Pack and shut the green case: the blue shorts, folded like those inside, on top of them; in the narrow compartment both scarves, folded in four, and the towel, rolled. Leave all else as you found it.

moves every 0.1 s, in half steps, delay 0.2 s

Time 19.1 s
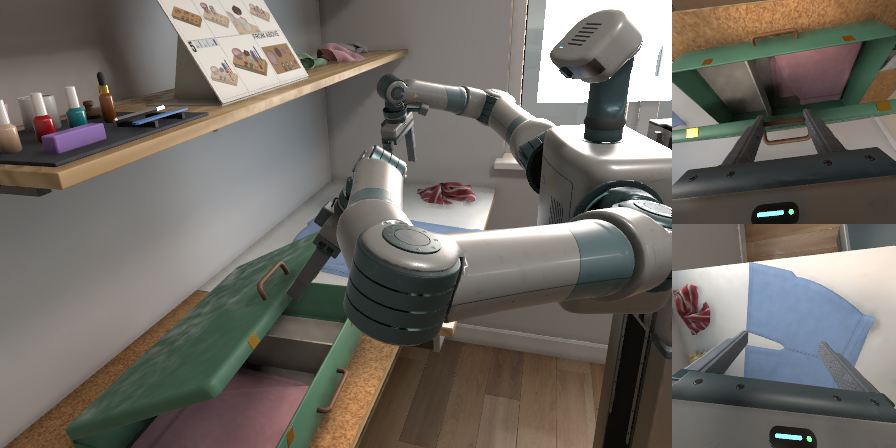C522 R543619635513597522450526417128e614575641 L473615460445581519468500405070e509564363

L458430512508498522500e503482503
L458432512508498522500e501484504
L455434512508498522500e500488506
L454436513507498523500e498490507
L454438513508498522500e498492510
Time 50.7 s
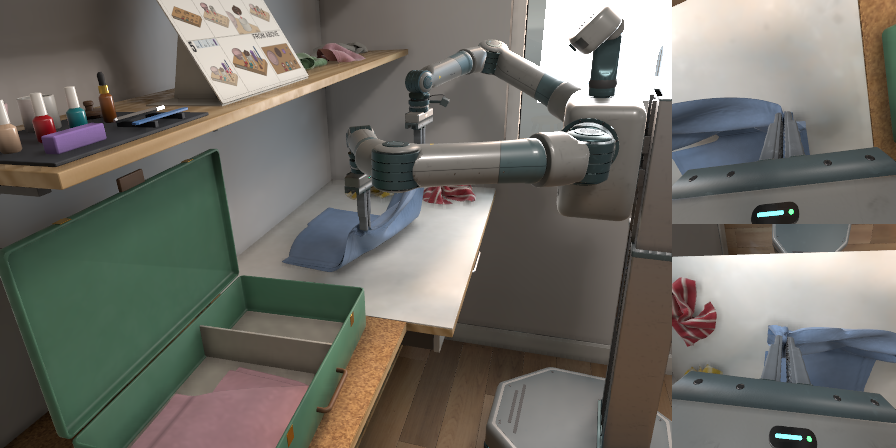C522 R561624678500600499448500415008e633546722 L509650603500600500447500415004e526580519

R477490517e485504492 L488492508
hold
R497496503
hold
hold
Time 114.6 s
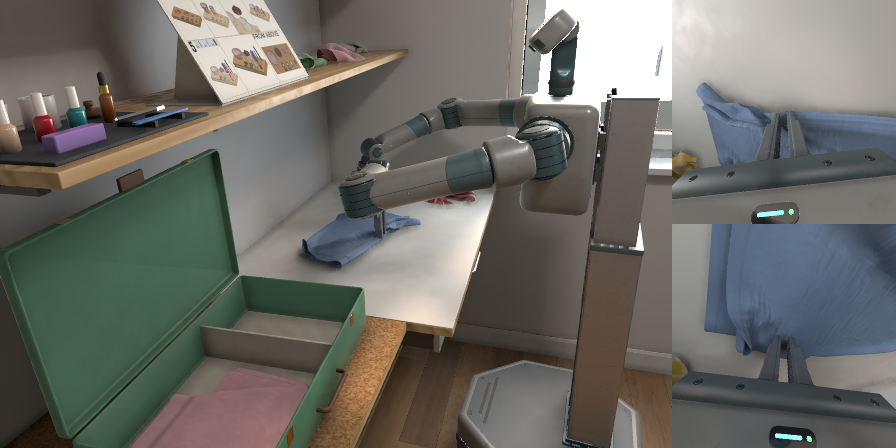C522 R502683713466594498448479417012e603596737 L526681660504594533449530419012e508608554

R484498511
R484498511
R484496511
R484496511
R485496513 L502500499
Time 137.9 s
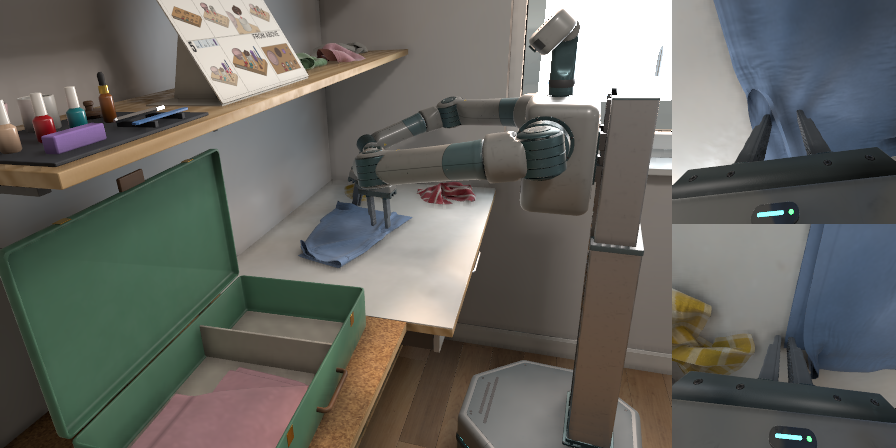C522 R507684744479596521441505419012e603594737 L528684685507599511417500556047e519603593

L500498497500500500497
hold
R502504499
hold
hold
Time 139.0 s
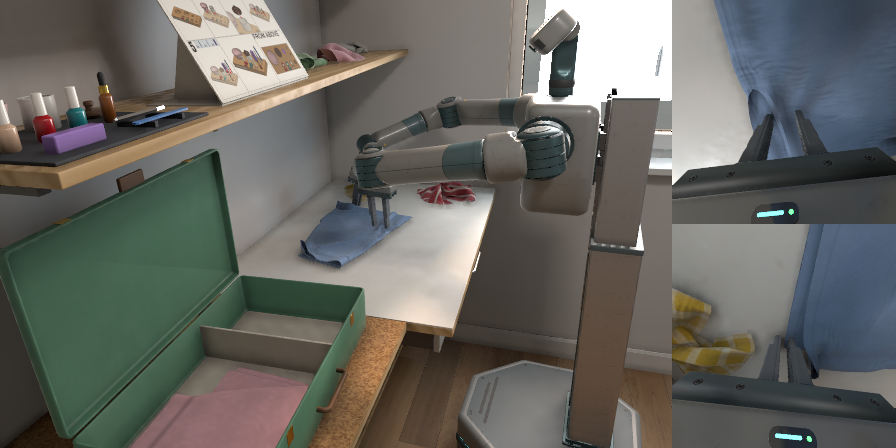C522 R507684744479596521441505419012e603594737 L528684685507599512417499556041e519603593

L505498496500500500497
L503498495
L503498495500500500497
hold
L503498497500500500497
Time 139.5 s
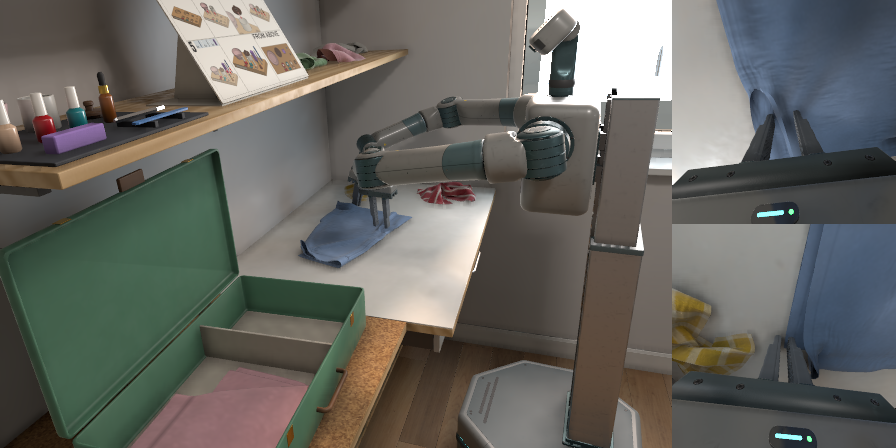C522 R507684744479596521441505419012e603594737 L529683684507599512417499556035e519603593

hold
L503498497500500500497
hold
L500500497500500500497
hold
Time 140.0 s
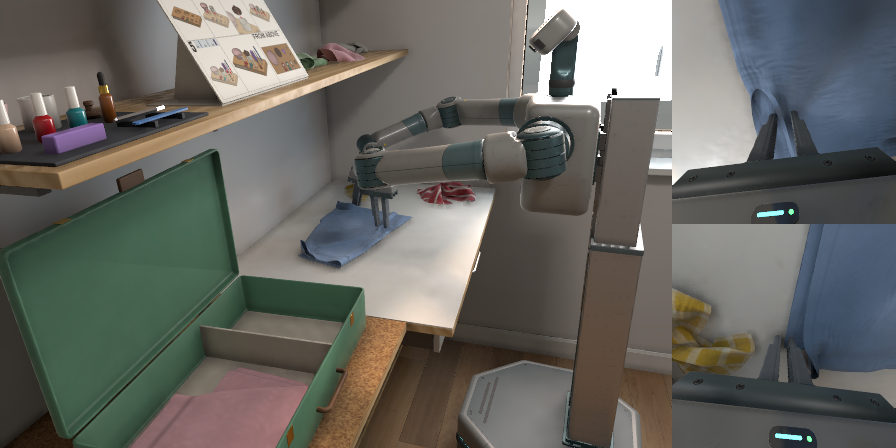C522 R507684744479596521441505419012e603594737 L529683684507599511417499556026e519603592

L500500497500500500497
L502498499
L502498499500500500497
hold
L500498497500500500497
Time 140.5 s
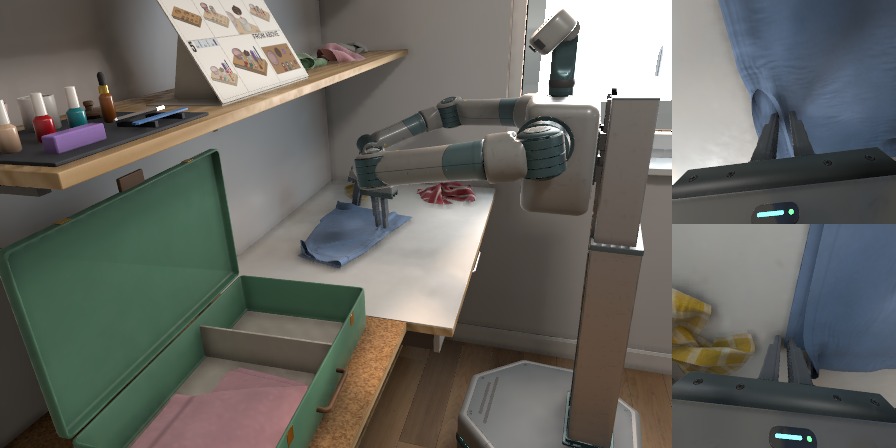C522 R507684744479596521441505419012e603594737 L529684684507599511417499556020e519603592

hold
L500498497500500500497
hold
L502498499500500500497
hold
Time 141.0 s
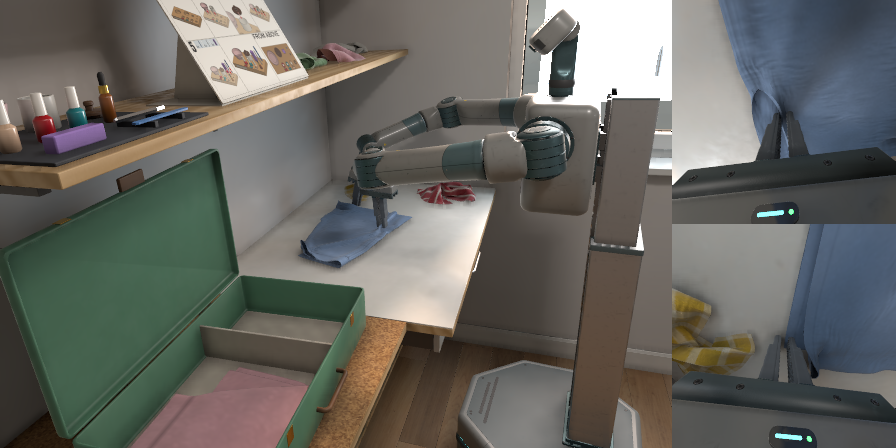C522 R507684744479596521441505419012e603594737 L529684684507599511417500556011e519603592

L502498499500500500497
hold
hold
L502498496502500499500
L503492495
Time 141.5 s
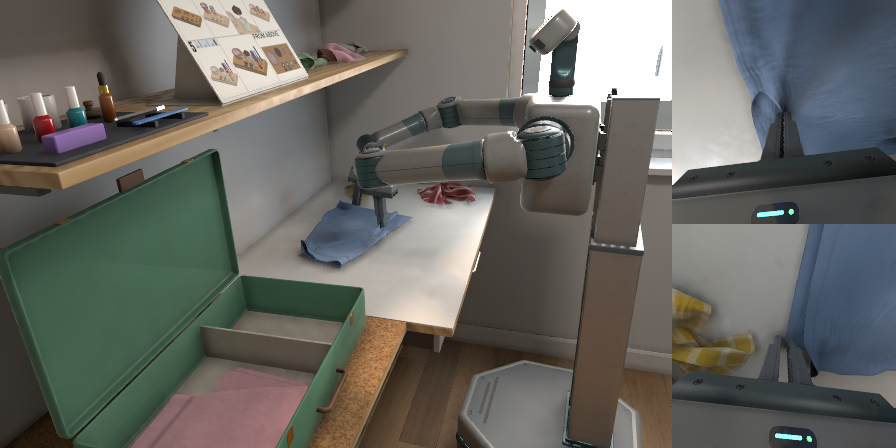C522 R507684744479596521441505419012e603594737 L529683684507599511417499556003e519602593

L506488495502500499507
L510484494
L513486491
L518490490
L521494487
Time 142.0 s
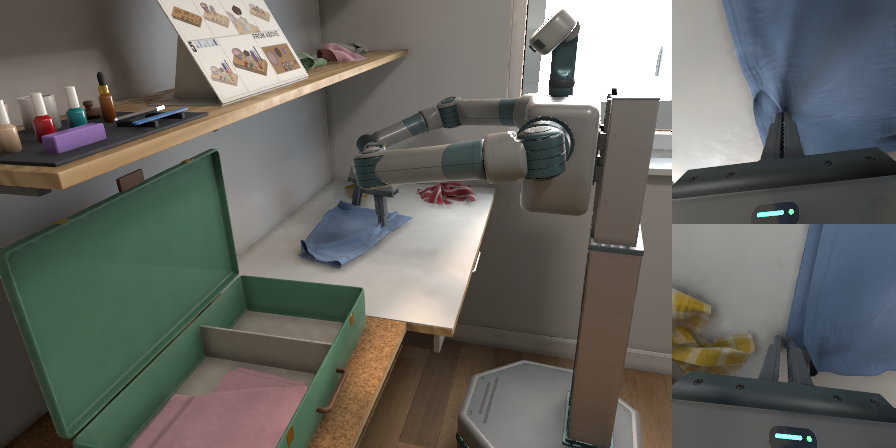C522 R507684744479596521441505419012e603594737 L530682684507599512417499556003e518602592

L525498486
L528500484
L528500484
L524500485
L519500489
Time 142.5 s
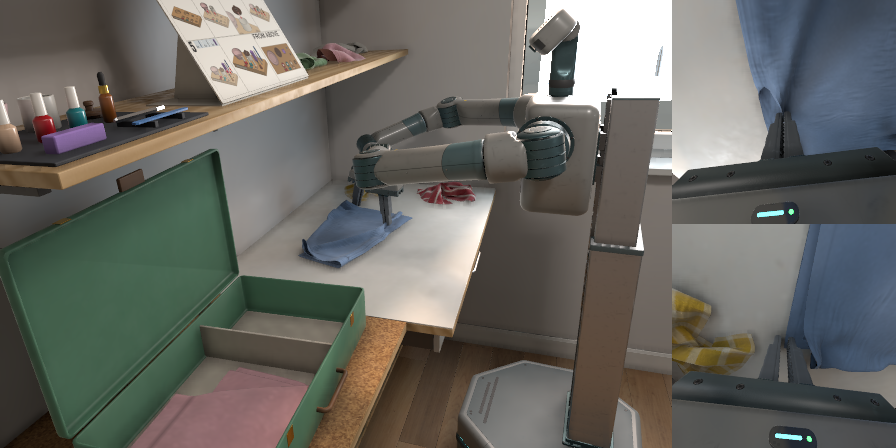C522 R507684744479596521441505419012e603594737 L534681682507599512417499556003e517602590

hold
hold
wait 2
L506502495
L512504492500500497500
L515506490
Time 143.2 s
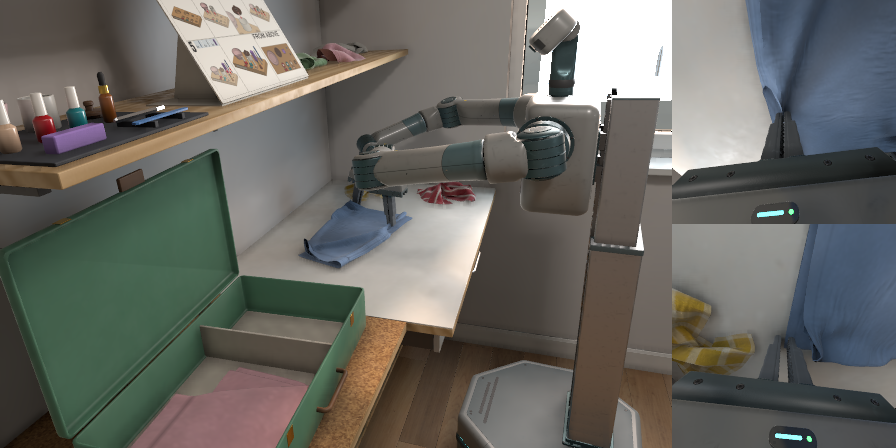C522 R507684744479596521441505419012e603594737 L537681680508599512417500556003e517602589

L515504490
L510502494
hold
hold
L503500497
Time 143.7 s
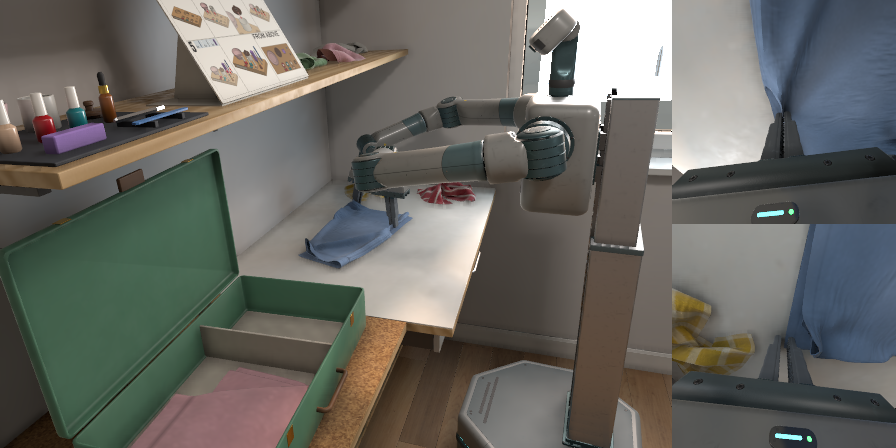C522 R507684744479596521441505419012e603594737 L539682679509599512417500556003e517603588

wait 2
L500498497500500500512
hold
L500498497
hold
L500498497500500500515
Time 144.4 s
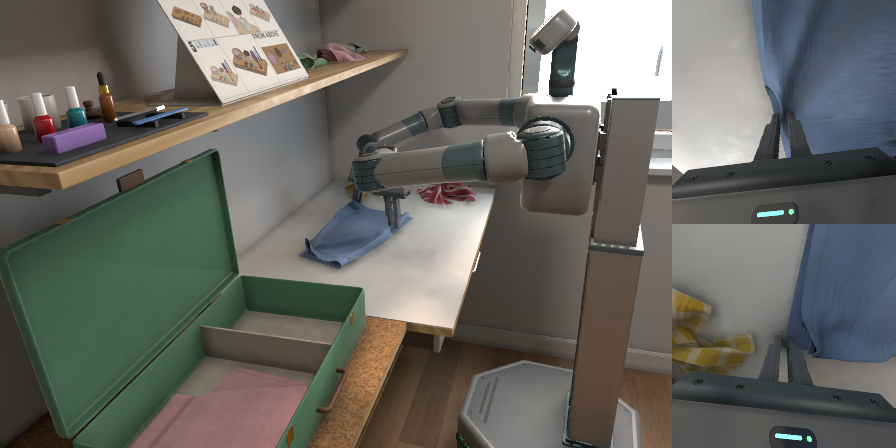C522 R507684744479596521441505419012e603594737 L540682679509599512417500556015e517603588

hold
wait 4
R503488497500500500503 L502484499500500500503
R507470496502502499506 L500468497500500500508
R512440495 L499444498
R516414491501500502504 L499428496500498503503e494454502
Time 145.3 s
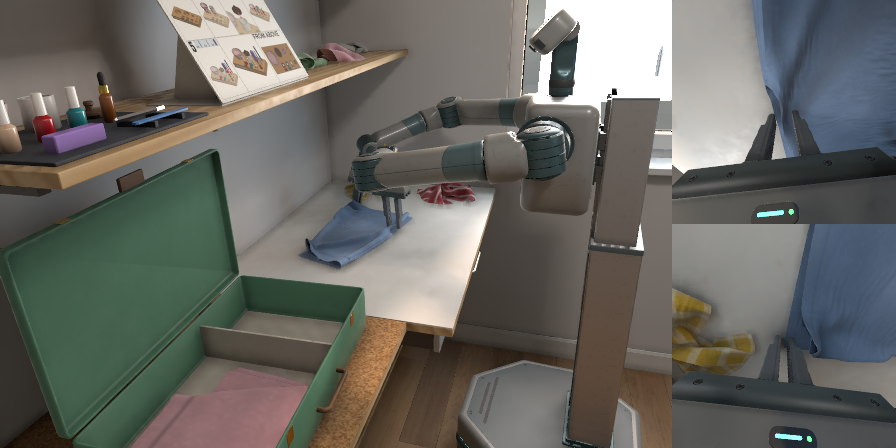C522 R507684744479596521441505419012e603594737 L540682679509599512417501556033e517603588

R516410489 L496424493498492501500e494450502
R517420486500500500503 L495430491498482501500
R513436484497500497500 L492442491497470500500
R511444482497498497503 L488448489496462498503
R511450480496498495500 L487454488494456500500
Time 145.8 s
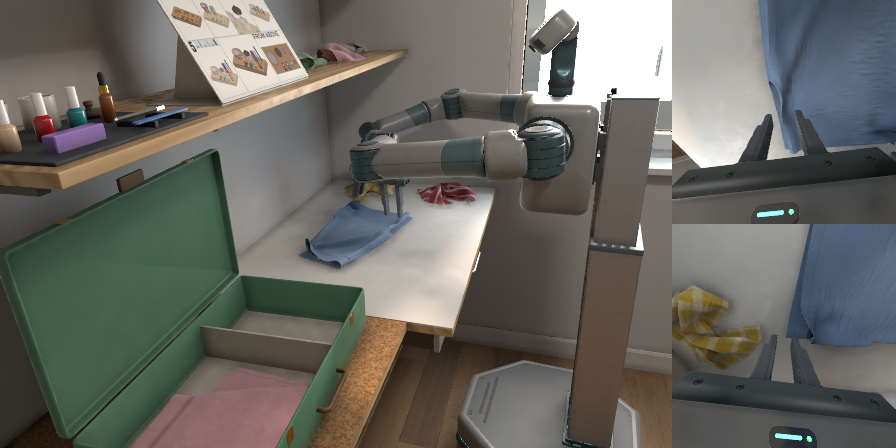C522 R510671743479595522441505419025e606587740 L539670678507599511415500553041e515595588

R510452478497498497504 L485454486494456500500
R510456475496498495500 L487456485496454498500
R510458475495498497503 L484460482496454498503
R509460474 L480462480496454498500
R508462472497498497503 L476464478494454500500
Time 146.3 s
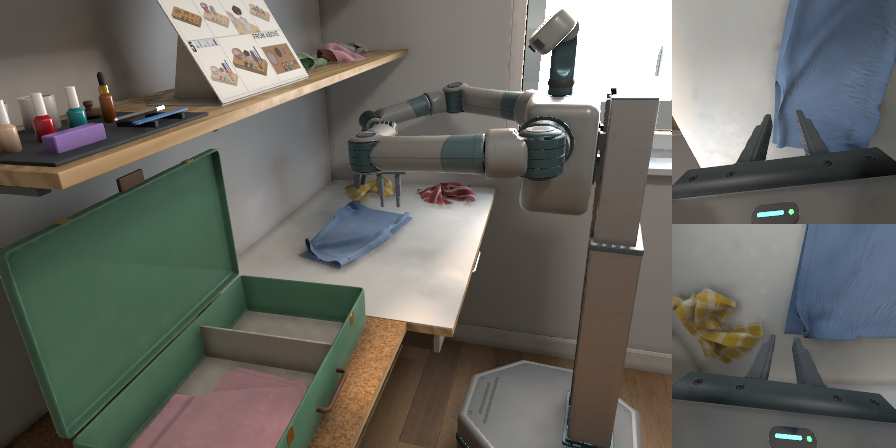C522 R512661740481596519442505419032e608581741 L536661676505599510404502528044e514589587

R508466469497498497500 L473466478496454501500
R508466469497498497503e493492495 L472466477497454500503e494474487
R507468468495498497500e492486494 L471468475497456500500
R505472466495498497503 L469470474496456498500
R506474464 L468474472496454498500
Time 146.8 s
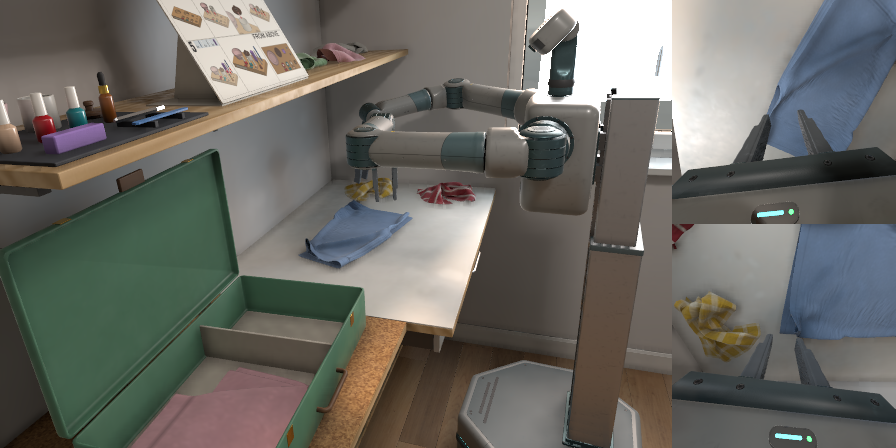C522 R513654735483597517443504418041e608578741 L532654673502600508400503496050e513584584

R504476462497498497503 L464474470494454500504
R505476459497498497500 L463478469494454500500
R503478458497496497503 L461478467494454500500
R502480456496498495500 L460480466496454498500
R502482456495498497503 L459482464497454500503
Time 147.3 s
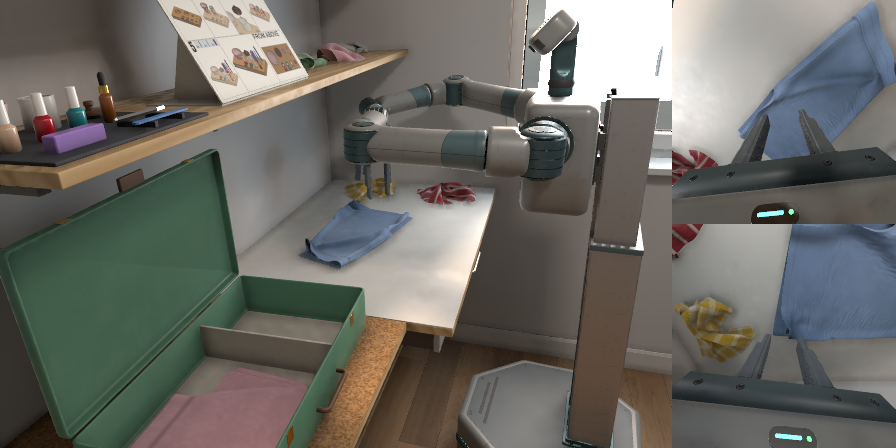C522 R514649728484598514444503417047e607575740 L525649668501600506406503465054e511580580

R501484455 L456484464497454500500
R499486453496498498504 L453486461496454501500
R500488450497498497500 L451488461494454500500e493490477
R498490449497496497500 L451492461496456498500e493488477
R500494450497498497500 L452494462496458498500e493492474
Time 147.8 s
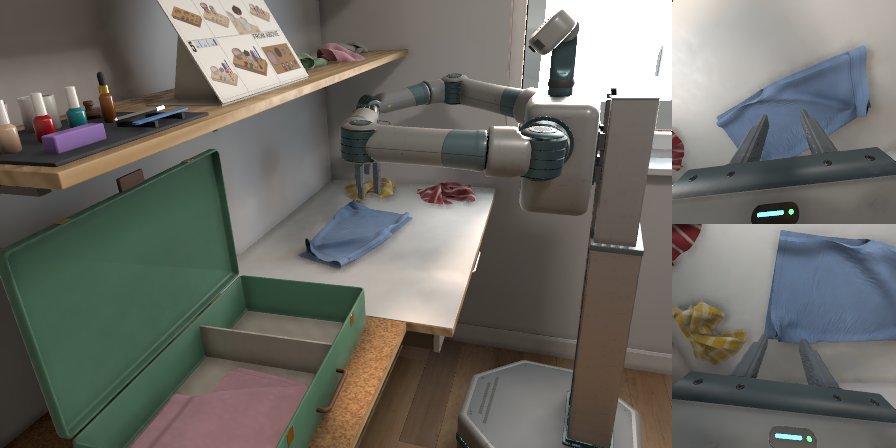C522 R514646720486598511445501416057e605573738 L516646661500600503422502438057e510578574

R499496456496498498503 L457496463497462500504
R500496463 L466496469497470500500
R499496472 L474496475497478500500
R500496482499500498500 L484496485
hold
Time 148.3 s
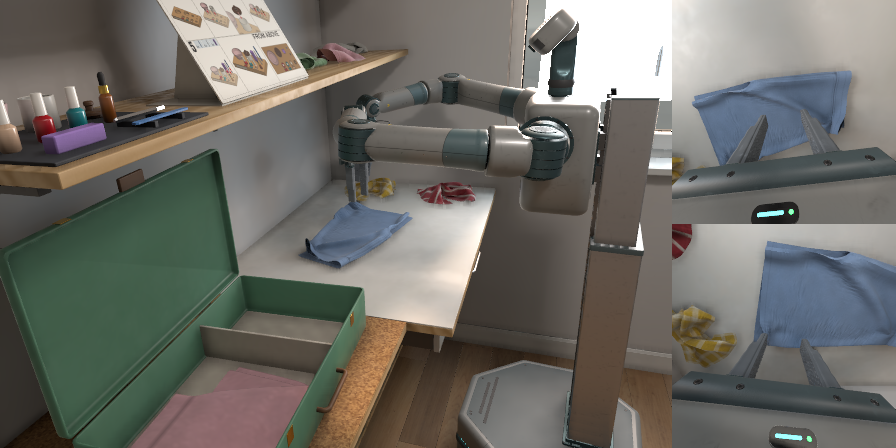C522 R514645711488599509447501415060e602573736 L507645654500600501442501419061e508576569

hold
L500498497500498500500
hold
hold
R488502489 L515502503503502503500
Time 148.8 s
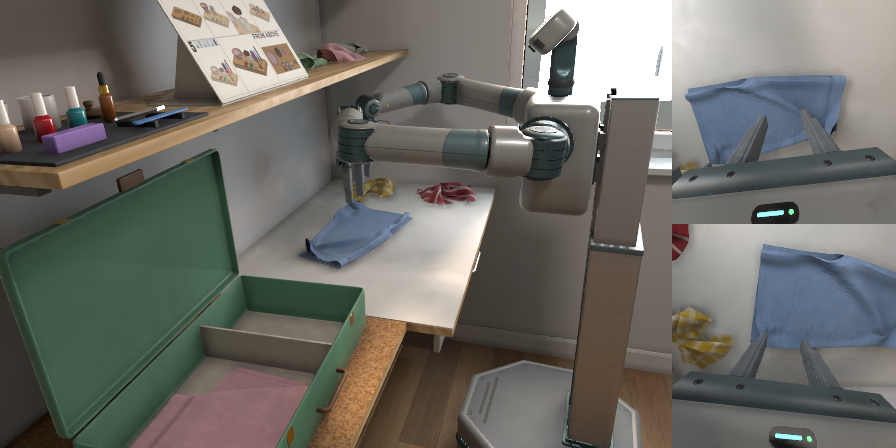C522 R514645709488599508447500415060e601572735 L505645653501600500447500415061e508576567

R472506479501502502505 L531506508504502505505
R449512462501504502500 L551514514504504507500
R431520451503506503505 L567522519506506510504
R416530443504506505500 L579534525508508512500
R411542442502508506505 L583544526512510514505
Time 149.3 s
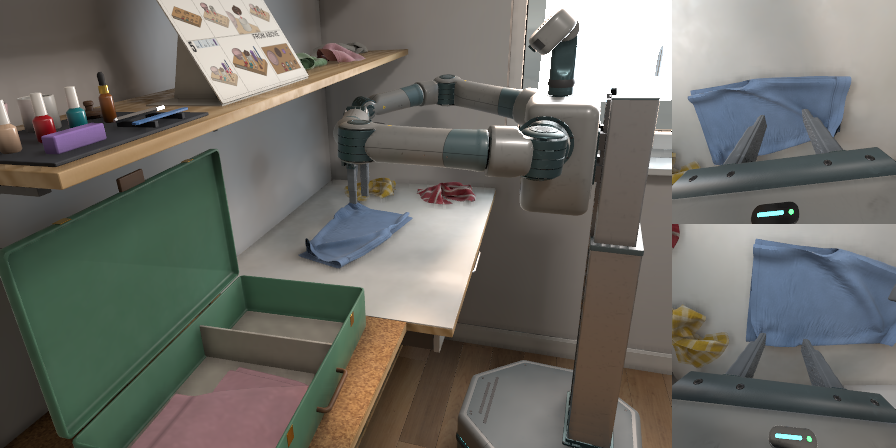C522 R509647706488599508446501416070e597573732 L510646654498600501446500416070e508576568

R413550445504510507500 L577554526512510514500
R423560453504510507505 L568560524512510514505
R436566465504510507500 L551566522512510514500e505534522
R452570478502508506500 L535572520512508514500
R467578489 L520580517509506511500
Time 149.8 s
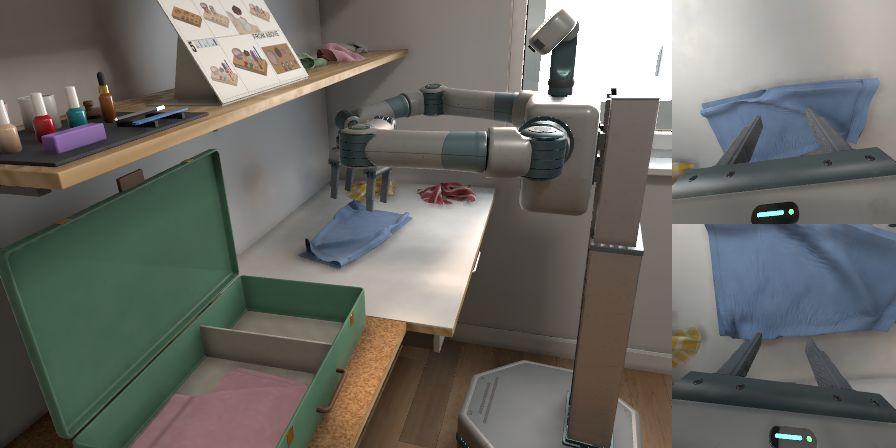C522 R492656695486598511441500419080e583579719 L524656659489599508441500419080e509581572

R476586497503502503500 L509588513
R486590502 L501592510
R491590505 L495588507
R495576507 L493576504
R500560506 L491558502
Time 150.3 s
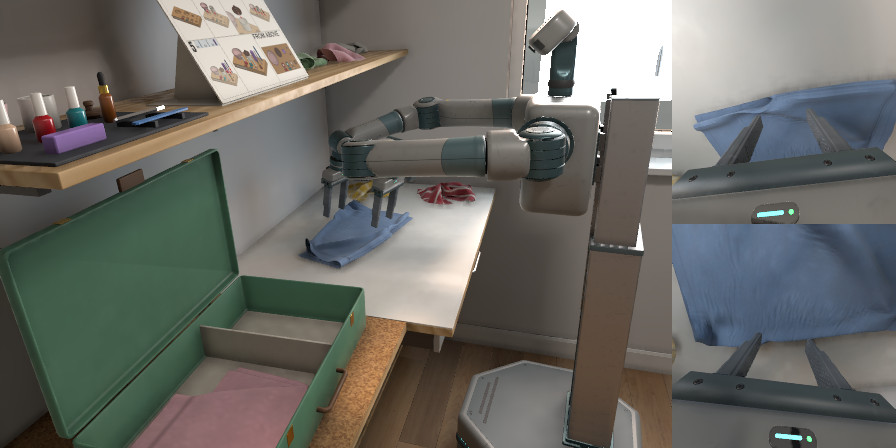C522 R486673694484598513438500421080e576589711 L527673663484598513438500421080e510590575

R501534504 L493536501
hold
hold
hold
L502498499
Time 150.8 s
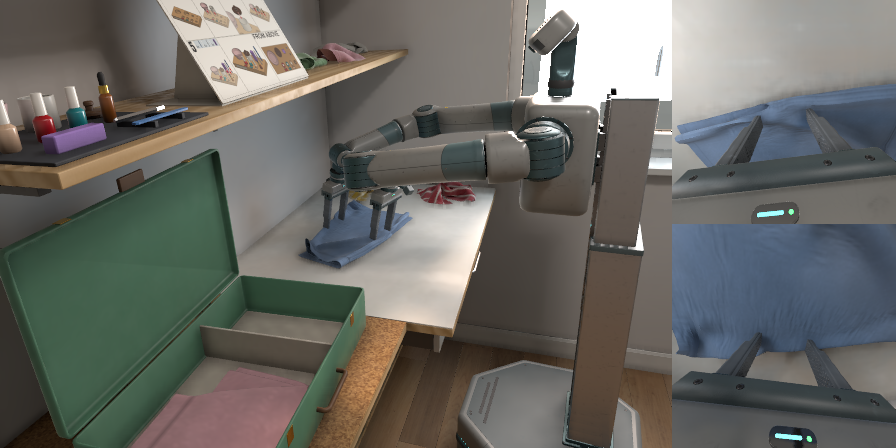C522 R485682695484598513438500421080e576596709 L525682663484598513438500422080e511598575

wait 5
R503498500
hold
hold
hold
R503498497
R502500499 L502502499
R502504499 L500504500
R502506499 L500508500
R502508499 L500508500
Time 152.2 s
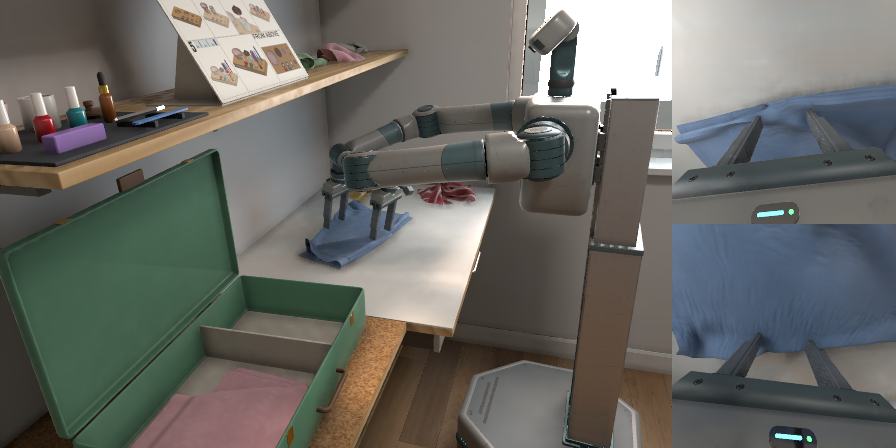C522 R485682695484598513438500421080e576596709 L525682663483598513438500422080e511598575

R500508500 L500508500
R500508500 L500508500
R500506500 L500508500
L500508500
hold
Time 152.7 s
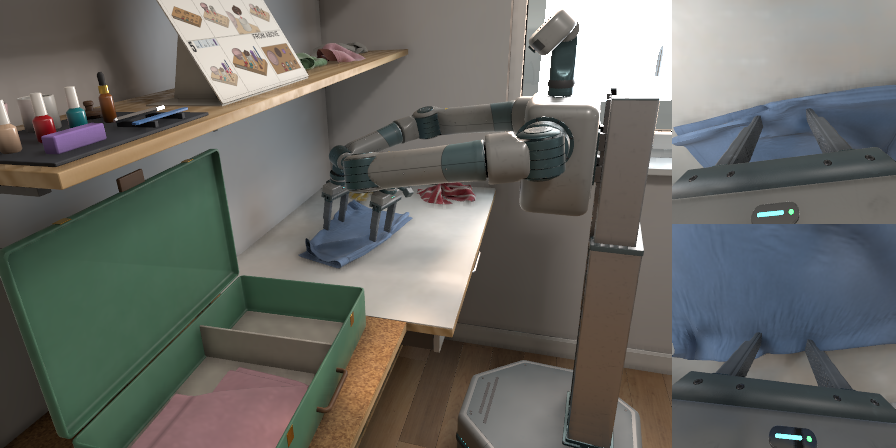C522 R485684695484598513438500421080e576597709 L525684663483598513438500422080e511599576

R500506500
hold
hold
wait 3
R503506500500500500492 L500506500500500500492
hold
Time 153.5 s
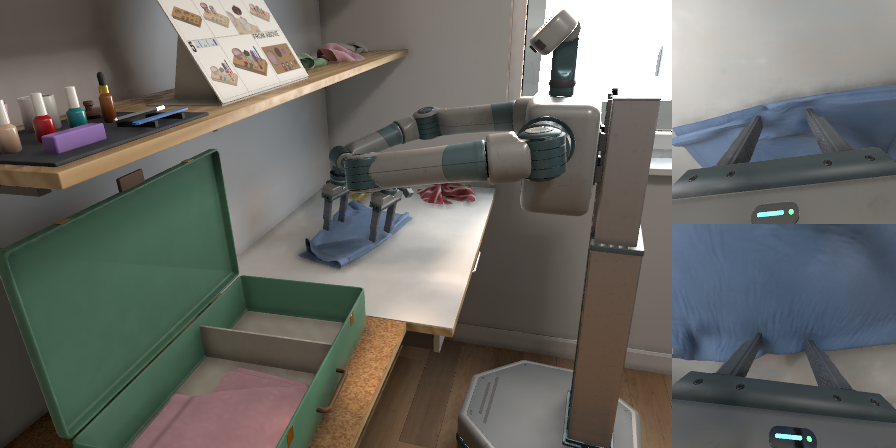C522 R485684695484598513439500421080e576597708 L525684663483598513438500421080e511599576

L502504499
hold
L502506499
R503504500
hold
R501506502
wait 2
R503504500
hold
R503506500
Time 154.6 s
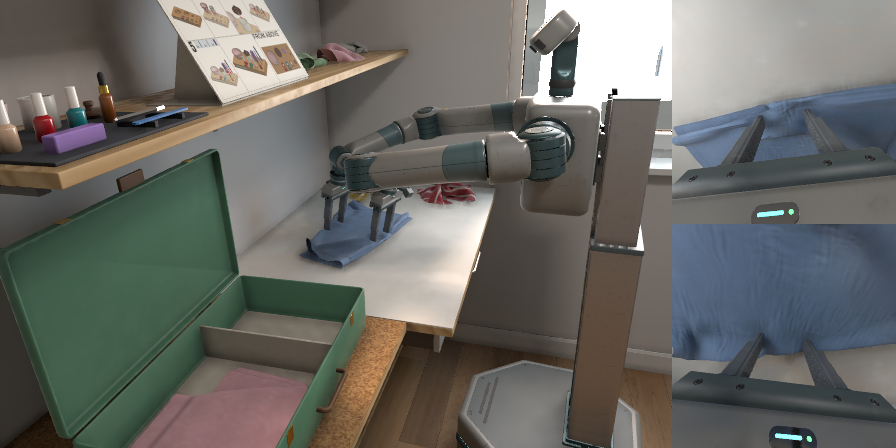C522 R485684695484598513439500421072e576597708 L525684664483598513438500421072e511599576

hold
hold
hold
hold
hold
L502508499
hold
L502506499
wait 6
L502508499
R503504500
L502506499
R501506502
hold
hold
hold
L502508499
hold
hold
L502506499
hold
hold
hold
R503504500 L502508499
hold
R503506500
L502506499
hold
hold
hold
hold
hold
R501506502500502500492 L502508499500500500491
hold
L502506499
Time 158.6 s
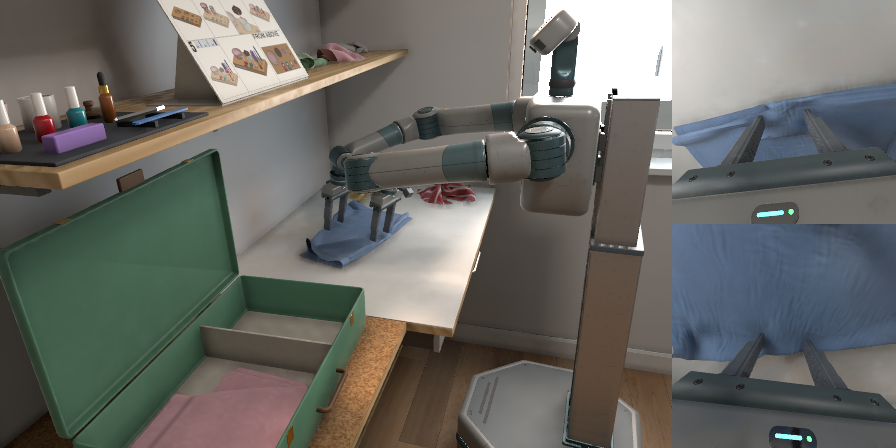C522 R485684695484598513439500421072e576597708 L525684664483598513438500421072e511599576

R503506500500500500497
hold
L502508499
R503506500500500500494 L502508499500500500493
hold
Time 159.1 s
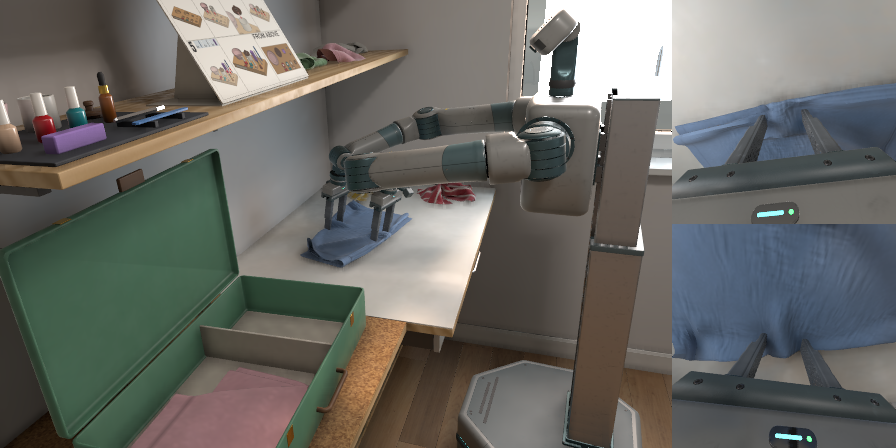C522 R485684695483598513438500421062e576597708 L525684664483598513438500421064e511599576

L502506499500500500497
hold
R503506500500500500492 L502506499502500499494
hold
hold
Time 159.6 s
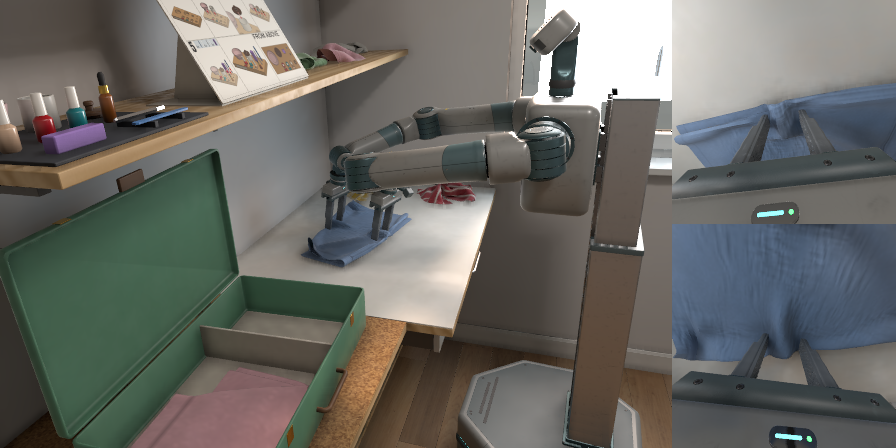C522 R485684695483598513438500421048e576597708 L525684664483598513438500421048e511599576

L502508499
R503506500500500500492 L502508499499500498492
hold
L503506497500500500497
R503506500502500499497
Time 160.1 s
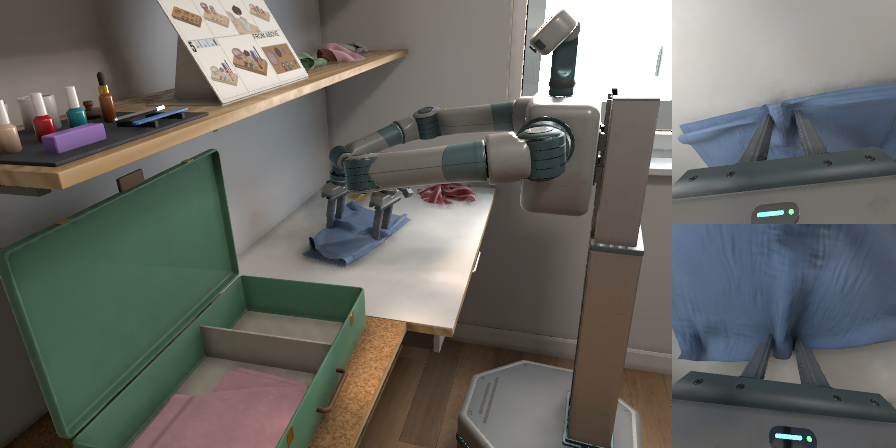C522 R485684695483598513438500421041e576597709 L525684664483598513438500421041e511600576

R503506500502500499491 L503508497500502500494
hold
L503508500499500498497
hold
R503506500500502500492 L503506500500500500494
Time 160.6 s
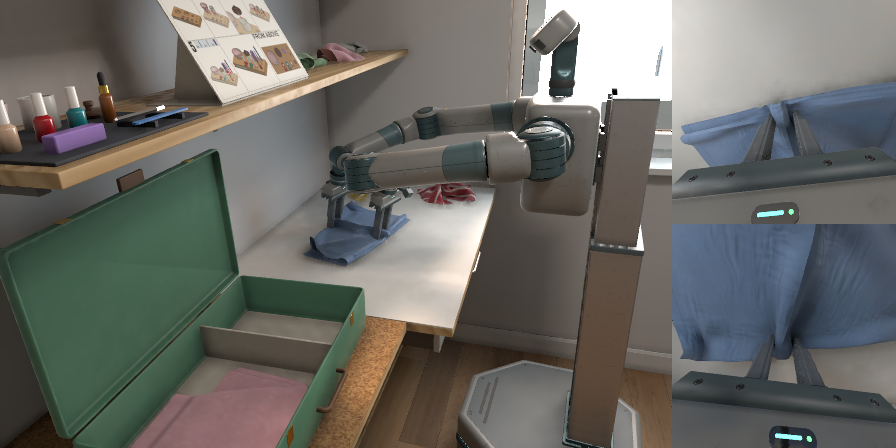C522 R485684695483598513439500421032e575597708 L525684664483598513438500422030e511600576

hold
L503508497
L503508497502500499497
R503508500500500500490 L503508497502500499490
hold
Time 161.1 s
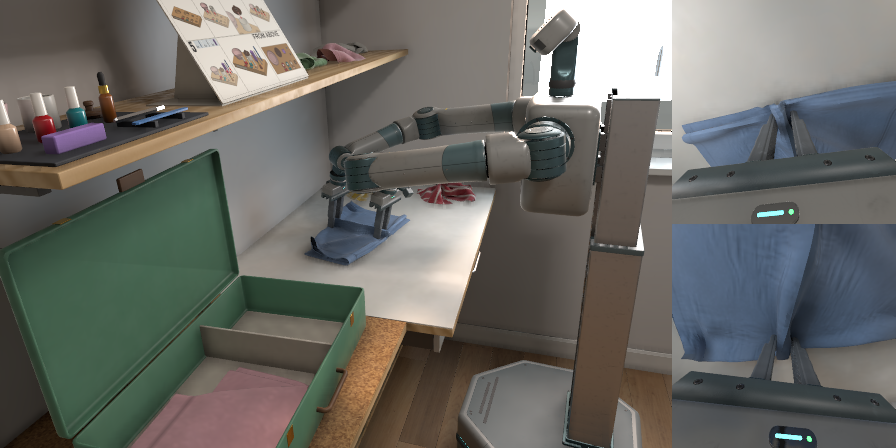C522 R485684695483598513438500422025e575597708 L525684664483598513438499422022e511600576

R503506500
hold
R503506500499500498493 L504508499499500498493
hold
hold
R503508500500500500500
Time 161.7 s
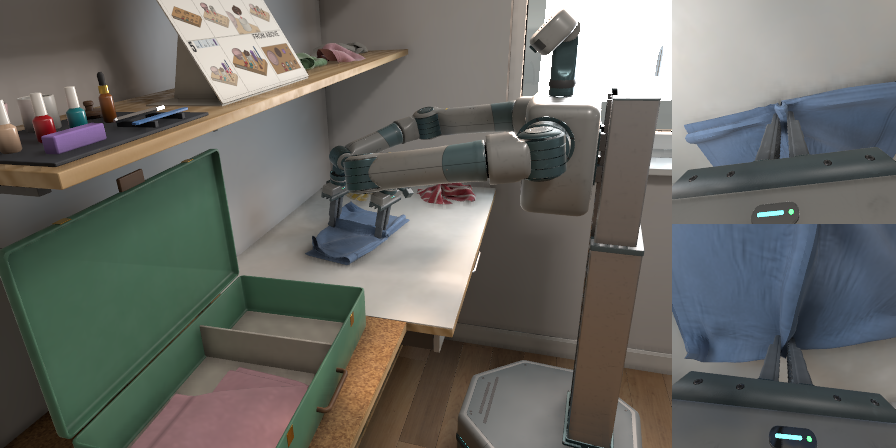C522 R485684695483598513438500421011e576597708 L525684664483598513438500422011e511600576

R503508500500500500494 L502506499500500500494
R503506500500500500494 L502506499500500500494
L502508499500500500495
L502508499500500500495
R501508502
